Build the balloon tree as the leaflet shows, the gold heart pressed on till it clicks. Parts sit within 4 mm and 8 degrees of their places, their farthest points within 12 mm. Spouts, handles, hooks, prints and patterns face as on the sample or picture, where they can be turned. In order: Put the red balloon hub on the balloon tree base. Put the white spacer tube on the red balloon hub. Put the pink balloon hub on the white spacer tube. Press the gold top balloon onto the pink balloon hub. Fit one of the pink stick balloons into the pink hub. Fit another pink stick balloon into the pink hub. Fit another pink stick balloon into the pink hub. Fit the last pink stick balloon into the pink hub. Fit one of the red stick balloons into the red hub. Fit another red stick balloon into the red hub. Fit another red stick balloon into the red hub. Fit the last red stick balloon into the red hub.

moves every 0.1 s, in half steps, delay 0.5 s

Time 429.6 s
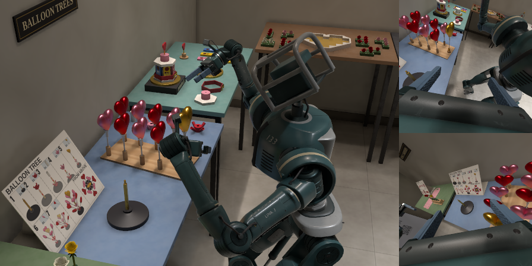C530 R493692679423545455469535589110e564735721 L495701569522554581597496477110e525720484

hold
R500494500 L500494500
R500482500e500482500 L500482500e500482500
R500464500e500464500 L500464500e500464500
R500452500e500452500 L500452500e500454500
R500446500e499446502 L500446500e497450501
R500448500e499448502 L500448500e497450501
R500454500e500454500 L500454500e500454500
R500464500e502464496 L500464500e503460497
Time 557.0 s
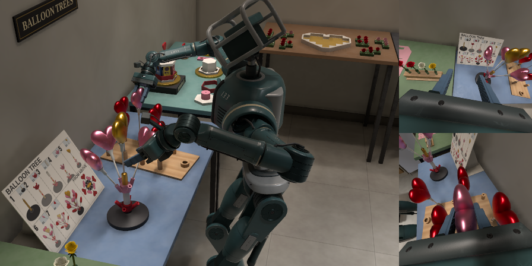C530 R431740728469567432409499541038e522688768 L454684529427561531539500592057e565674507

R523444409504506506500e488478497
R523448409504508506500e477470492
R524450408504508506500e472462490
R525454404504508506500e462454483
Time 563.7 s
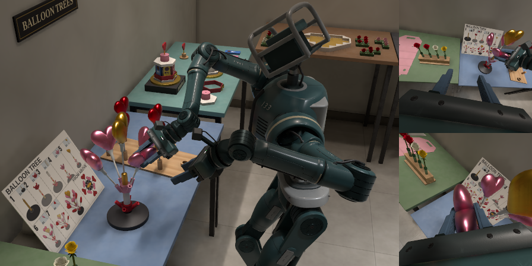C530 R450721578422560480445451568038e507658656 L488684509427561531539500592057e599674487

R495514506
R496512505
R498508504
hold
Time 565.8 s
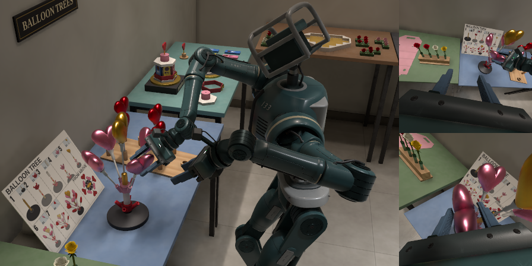C530 R448729581422559479445451568057e504662658 L488684509427561531539500592057e599674487

R552450516498496495500
R547446517495492491500
R538446523494490489500
R528448535494486484500
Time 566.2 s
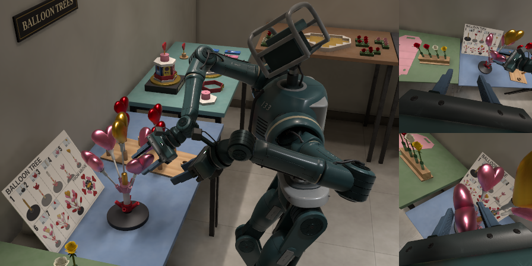C530 R449728582422559479445451568057e505660659 L488684509427561531539500592057e599674487

R517458560494484484500
R508470585492486483500e521490621
R502480599494486484500e527502626
R499486605493488486500e534514627
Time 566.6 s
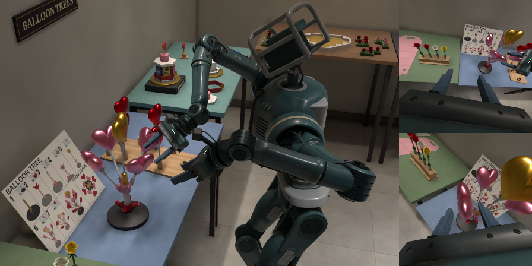C530 R460719585424561477442453567057e509651666 L488684509427561531539500592057e599674487

R497494606495488487500e539526620
R495496605495488487500e543534611
R493500604494490489500e544542603
R493508604496490489500e546548593
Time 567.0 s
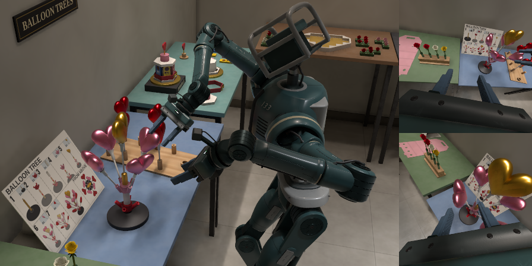C530 R465708597435568465430465563057e512647686 L488684509427561531539500592057e599674487

R493516604497490488500
R493522604496490489500
R495532601496490489500
R496540599498490490500
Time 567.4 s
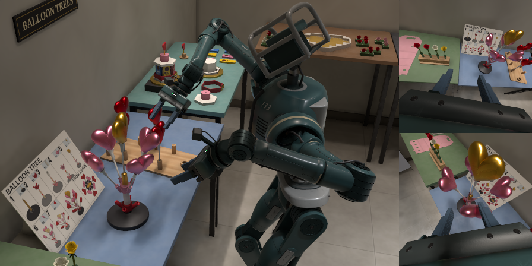C530 R465706619446572456422476557057e520652712 L488684509427561531539500592057e599674487

R495550594497492492500
R495558590497492492500
R497566582497492492500e531538525
R496574577499494493500
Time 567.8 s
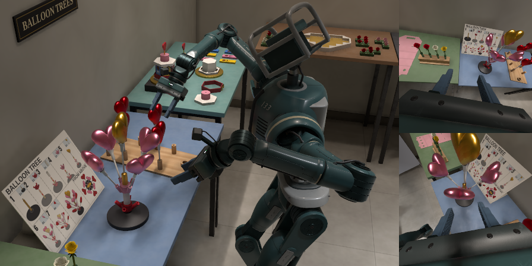C530 R464709641455574450416484552057e530664731 L488684509427561531539500592057e599674487

R497578575499494493500
R498576574498494495500
R499572567498494495500
R498562558498496495500
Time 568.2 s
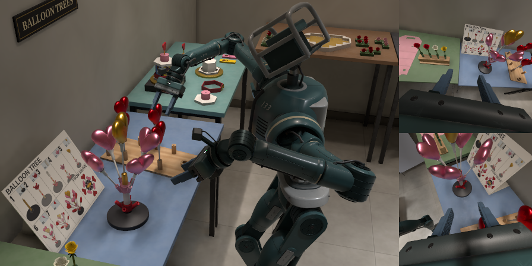C530 R463717659462575445413491548057e539676741 L488684509427561531539500592057e599674487

R497544540
R499528526499498497500
R500514511
R499508506
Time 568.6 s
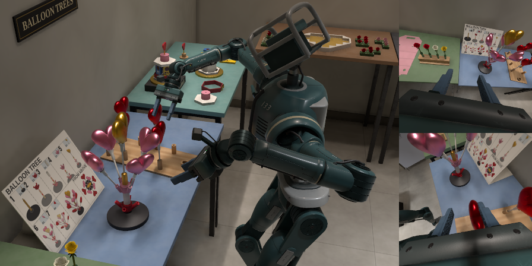C530 R462733675469575442410497543057e544684745 L488684509427561531539500592057e599674487

hold
hold
hold
hold
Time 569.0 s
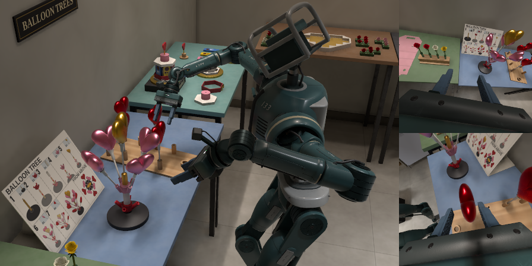C530 R462745687473575439409500541057e545688745 L488684509427561531539500592057e599674487

hold
R496510494500500500497
R492520488500500500496
R487528479500500500497
R485532476
R487534475500500500497
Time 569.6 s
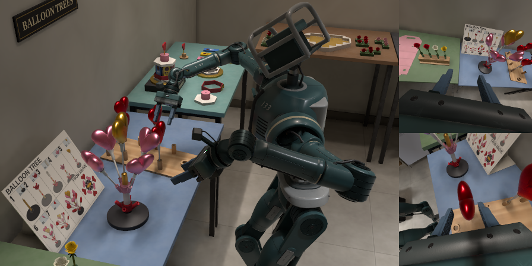C530 R462746687473575439409501541057e545688745 L488684509427561531539500592057e599674487

R488530477
R491526481500500500497e479502488
R494520484e483498490
R497510492502500501497
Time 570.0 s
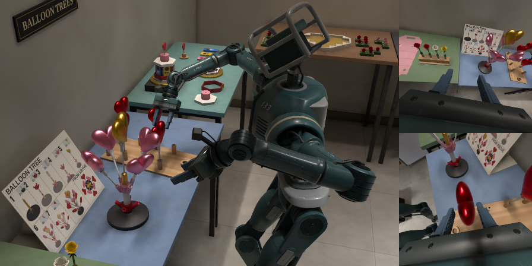C530 R460749685473575439409501541051e542689744 L488684509427561531539500592057e599674487

hold
R500500500500500500497
hold
hold
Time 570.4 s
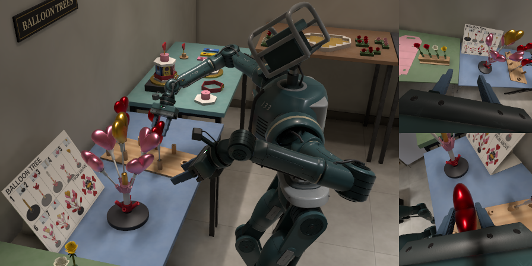C530 R458756680474575439409501541045e537690742 L488684509427561531539500592057e599674487

R500500500500500500497
hold
hold
R500484500
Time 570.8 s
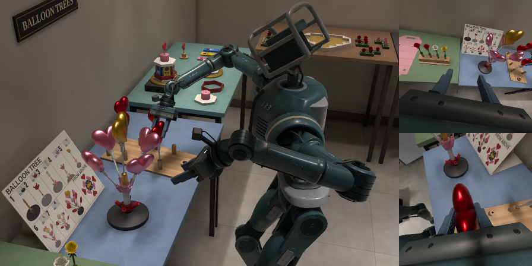C530 R457757679474575440409500541040e536690741 L488684509427561531539500592057e599674487

R500466500
R500446500500500500497
R500434500500500500508
R499434497498502499500
R496444494495506498500
R491468490491512496500
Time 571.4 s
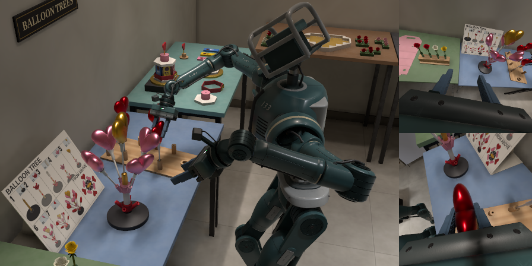C530 R457756679474575440409501541038e536689741 L488684509427561531539500592057e599674487

R488490484488518492500
R484504477483524490500
R482508477481528489500
R482510477481530489500
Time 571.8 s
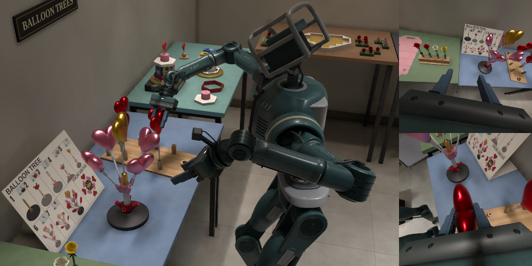C530 R457743679473575440409501541037e539686742 L488684509427561531539500592057e599674487

R482508477481530489500e488496492
R482508477479530488500
R480508476479530488500
R482510477481530489500
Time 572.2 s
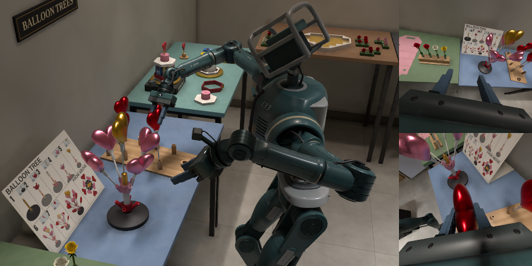C530 R455739676469571437415509552037e538685742 L488684509427561531539500592057e599674487

R482510477481530489500
R482508477481530489500
R481510478481530489500
R479510478481530489500
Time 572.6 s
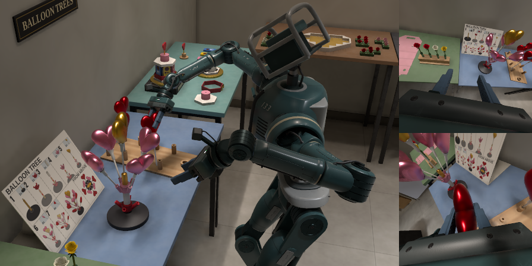C530 R451741671461565434430525566037e536685741 L488684509427561531539500592057e599674487

R480510476479530488500
R482508477479530488500
R482508477481530489500
R481508478481530489500
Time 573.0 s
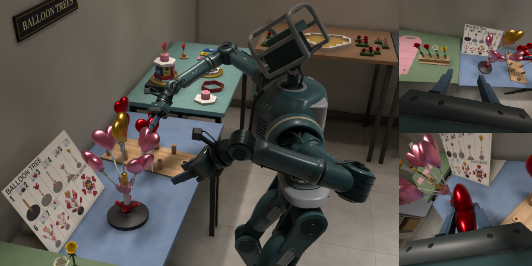C530 R447743666453559435446539574037e533685739 L488684509427561531539500592057e599674487

R481510478482530487500
R481512478482528487500
R481512478481528489500
R484516477483526490500
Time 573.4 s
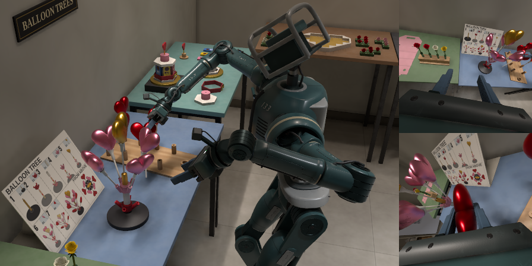C530 R443745661443554438469556577037e528683735 L488684509427561531539500592057e599674487

R488518477488522492500e475502473
R492520479493514497500e479516482
R495518482
R497514488
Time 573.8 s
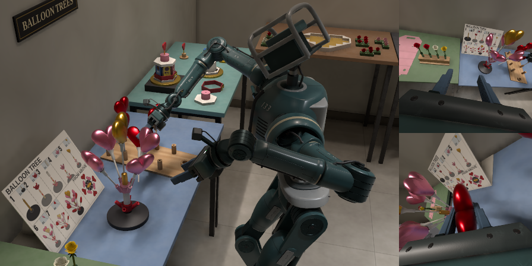C530 R439747657435551444489567574037e521677728 L488684509427561531539500592057e599674487

R499508493
R499502497e501508503
Re504506506
hold
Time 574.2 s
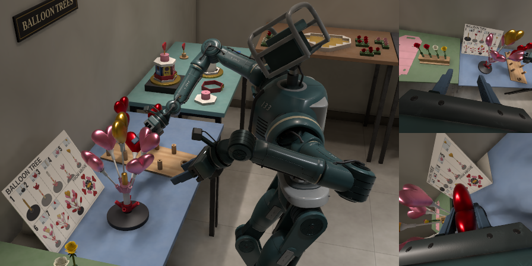C530 R436751652429550451506575566037e515677722 L488684509427561531539500592057e599674487

hold
hold
R502504496e499510502
R501510494e499512502
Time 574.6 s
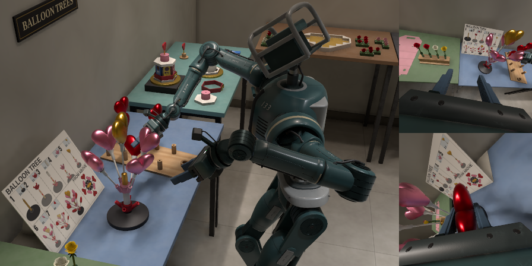C530 R435753650428549451506575566037e514680721 L488684509427561531539500592057e599674487

R501512494e496516498
R500512491e496516498
R500510489e495510496
R500510489e492512492
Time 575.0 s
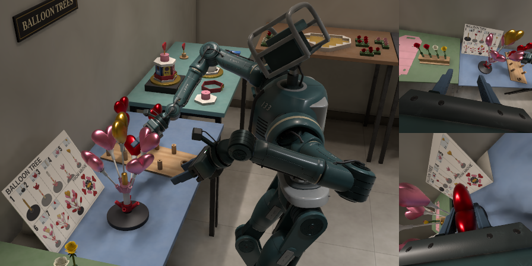C530 R435753650428549450506575566037e514680721 L488684509427561531539500592057e599674487

R499510488
R500510491
R500506496
hold
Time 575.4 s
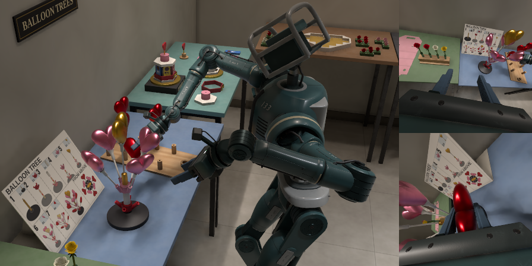C530 R435756648428549451506575566037e514683721 L488684509427561531539500592057e599674487

hold
R498508490
R497516481501502498500
R497518477
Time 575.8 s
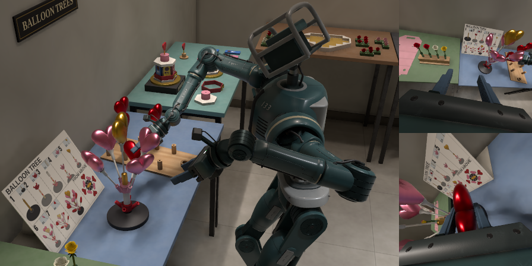C530 R435758646428549450506575566037e512685719 L488684509427561531539500592057e599674487

R498516479501500498500
R499510488
hold
hold
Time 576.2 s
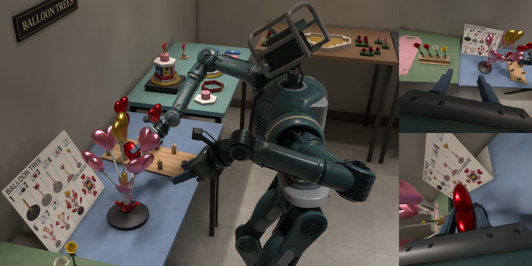C530 R435759645429549450506575566037e512686719 L488684509427561531539500592057e599674487

hold
R501502498500500500519
hold
hold
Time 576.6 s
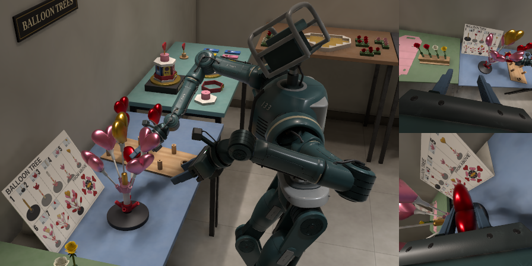C530 R435761642429550451507575566038e509687715 L488684509427561531539500592057e599674487

hold
hold
hold
hold
hold
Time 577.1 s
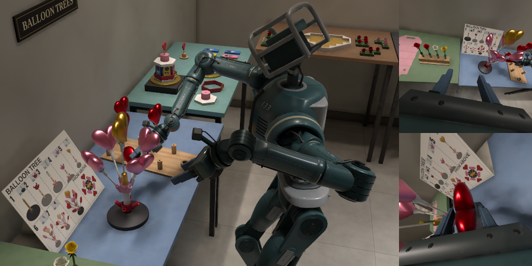C530 R435762642429550451507575566055e509687715 L488684509427561531539500592057e599674487

R497498501
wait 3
R512492508
R525482518e520488529
R537470530e534484546
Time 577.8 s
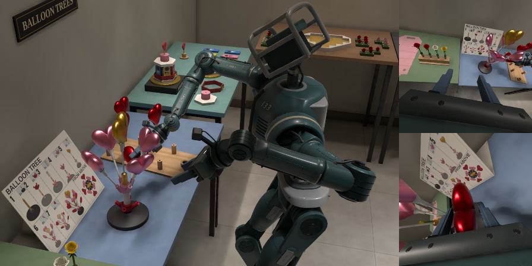C530 R435762642429550451507575566056e509687715 L488684509427561531539500592057e599674487

R544462535502498501500e543480552
R530454542505492502500e546472549
R507448544510484507500e542464538
R484442552515476511500
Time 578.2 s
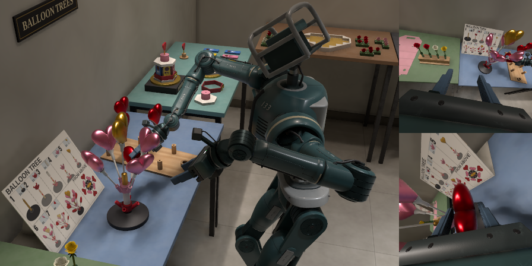C530 R435761642429550451507575566056e510687716 L488684509427561531539500592057e599674487

R468440553518472514500
R462448555518470514500
R460454556518470514500
R461464557518470513500
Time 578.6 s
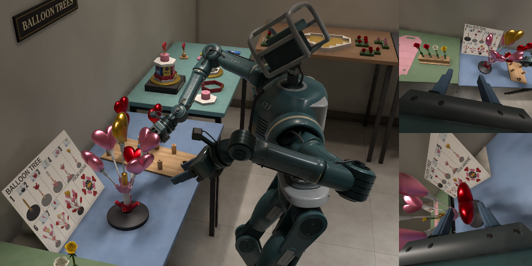C530 R443753649429550450505574567056e518682726 L488684509427561531539500592057e599674487

R461472557520470513500
R461478557519470515500
R462480555518470514500
R466484553516472514500
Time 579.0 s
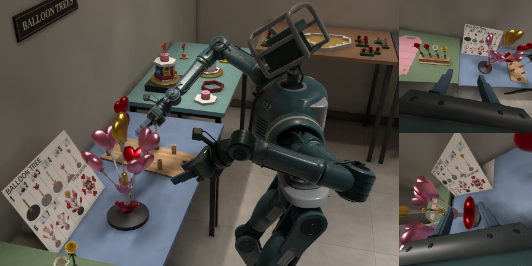C530 R438741660435550443485565575056e525677731 L488684509427561531539500592057e599674487

R469486545515476511500
R478490534512482508500
R486492522508488506500
R492498512
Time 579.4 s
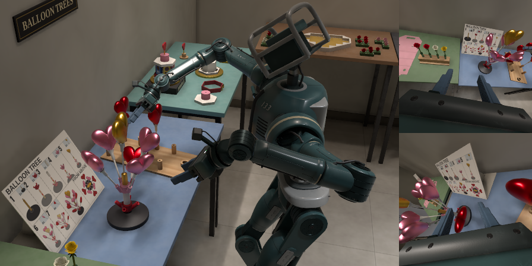C530 R429734672443552437462551577056e526681733 L488684509427561531539500592057e599674487

hold
hold
hold
hold
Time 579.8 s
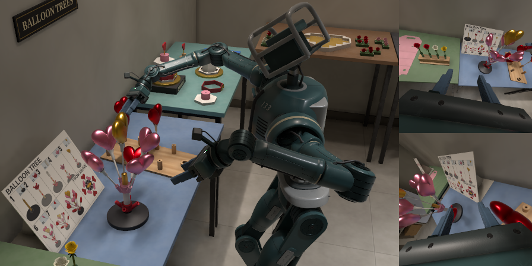C530 R423731681450554433446540574056e522684730 L488684509427561531539500592057e599674487

B502499500
B510498500
B523495501
B534492502
B535492502
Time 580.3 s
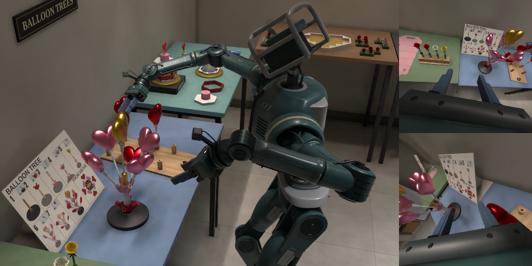C530 R422731684451555433442537573056e522685730 L488684509427561531539500592057e599674487

B524494501
hold
hold
hold
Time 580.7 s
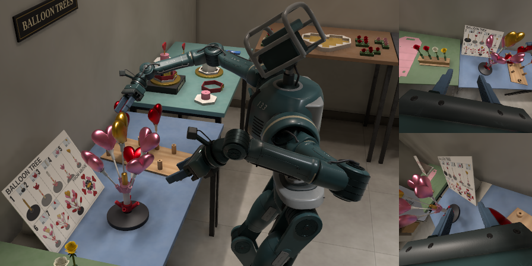C530 R416730684451555433442537573056e517685731 L482684510427561531539500592057e595674488

hold
hold
hold
hold
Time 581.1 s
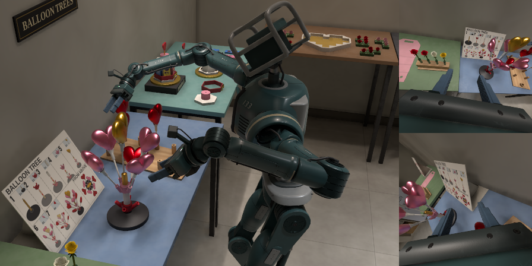C530 R407731686451555432442538572056e506685733 L473684512427562530538500592057e584674490

R504506506504496502500
R509516515506490505500
R517526525509482509500
R525534533515476511500
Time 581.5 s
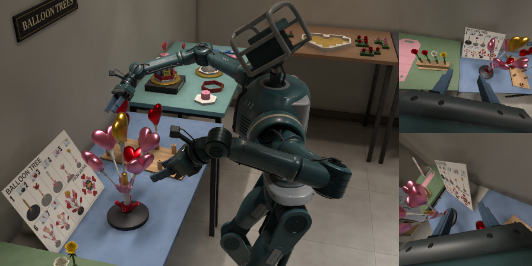C530 R407731686451555432442537572056e507685733 L474684512427561530538500592057e585674490

R528540541518472514500
R530540542518470514500
R530538546518470514500
R528530545518470514500
